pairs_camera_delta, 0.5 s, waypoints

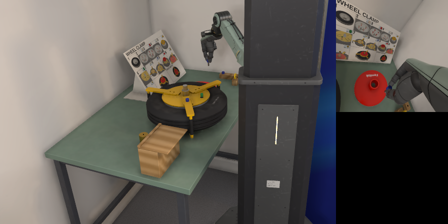R 211 -279 1979, 9 87 48, -35 -42 83, 1, tips 20 43 148, 22 71 151, 8 54 76, -13 51 67. Base. Camera 1647, -8 -88 -47

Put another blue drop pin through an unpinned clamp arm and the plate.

position x=-121 y=+78 z=-124 rotation rx=-1.4 ry=-11.5 rz=-5.7 grip=-1 thumb thumb_x=+2 thumb_y=+13 thumb_z=-4 index index_x=+2 index_y=-14 index_z=-4 middle middle_x=+0 middle_y=+0 middle_z=+0 ring ring_x=+0 ring_y=+0 ring_z=+0 | base forward=+0 left=+0 turn_left=+0.0
